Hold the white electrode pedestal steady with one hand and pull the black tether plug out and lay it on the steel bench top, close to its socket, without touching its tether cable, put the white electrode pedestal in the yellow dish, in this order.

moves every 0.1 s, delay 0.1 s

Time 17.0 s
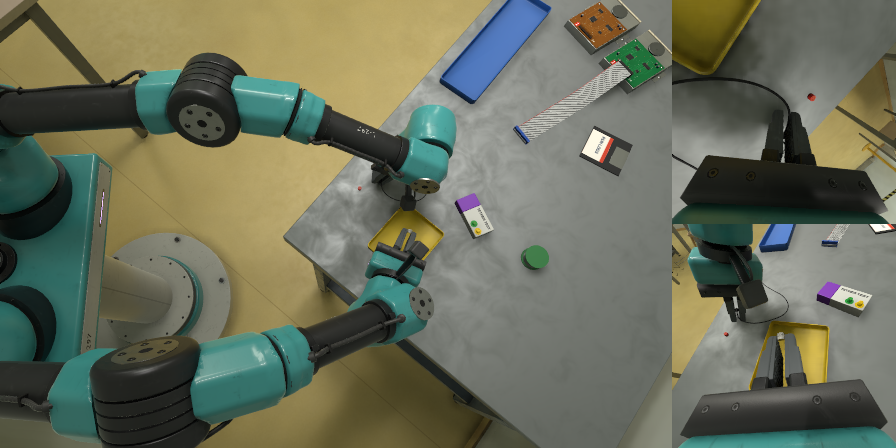C574 R533708302537541583591500459007 L521721340458590496411459521007

L500497500500503501517
L501495500
R500501500499500500500 L501494500500500500525
R499502501493500503500 L502489500
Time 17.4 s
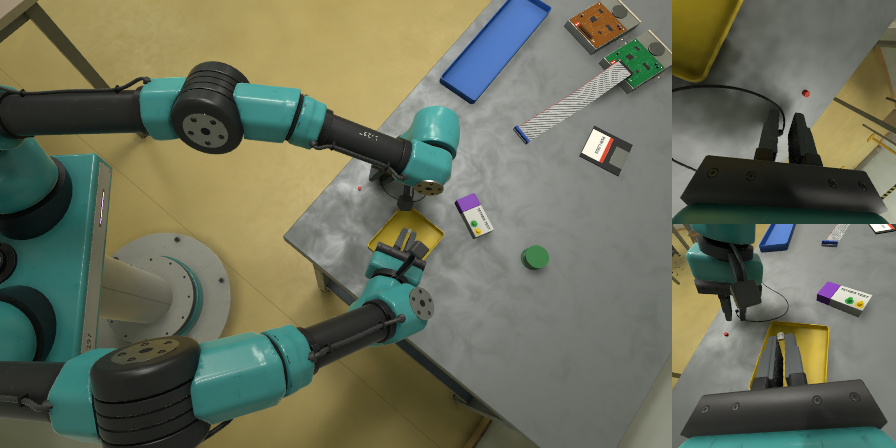C574 R533708302537541583591500460007 L521720340457590497412458523025

R499503501486500506500 L503486500500500500511
R500502502483500507500 L503479501
R500502502482500507500 L503473502499499500500
R500502502482500507500 L499474506497496498500
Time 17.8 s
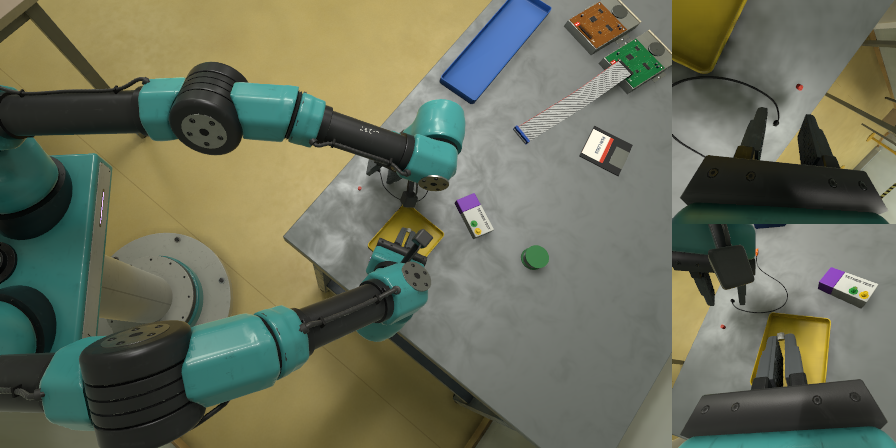C574 R533709302532560574592501460007 L522712340457590497412459523040

R500502502482500506500 L495481511495493495500
R500502502482500506500 L492485513493489493500
R500502503482501507500 L492489512492487492500
R500502503482501507500 L491490514491487491500
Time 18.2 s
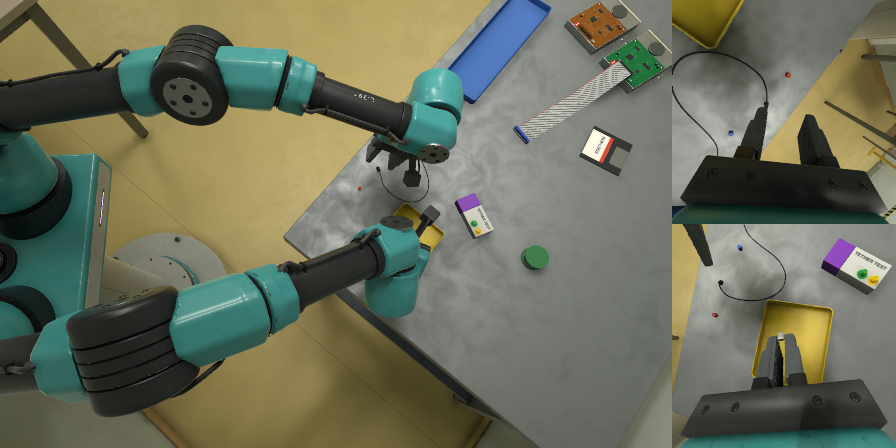C574 R533710303523582553592500461007 L519704345467593482406469513040

R500503503483500507500 L490490514491487490500
R500503502483500507500 L489490515491487491500
R500503502482500507500 L489490516491487491500
R500502503482500507500 L489490516491486491500
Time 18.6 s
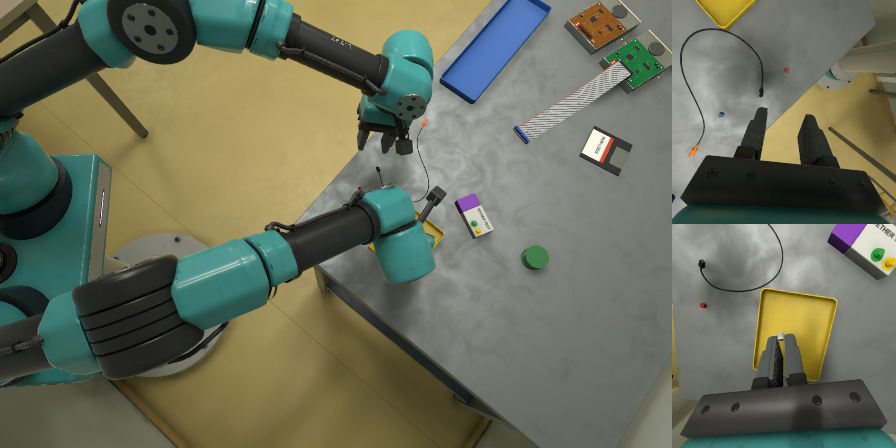C574 R533711304514593534592500461007 L515700350482593467402481499040

R501504502482500507500 L489489516491486491500
R500510503484500506500 L490489516491487491500
R500518504486500505500 L490490516491487491500
R500518504489500504500 L490490515492488491500
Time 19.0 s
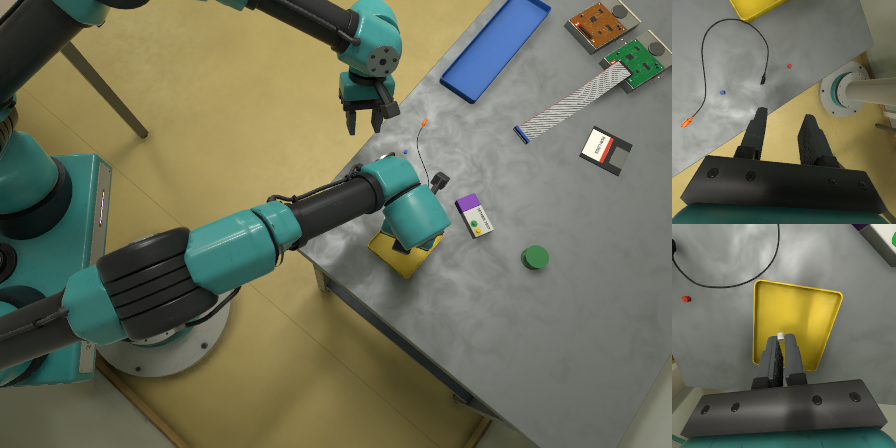C574 R533714305504599510592500461007 L511696357503588453402493480040

R499515503492500503500 L491491513493489493500
R499508501495500502500 L494495508495494496500
L498499503498498498500
R501501500
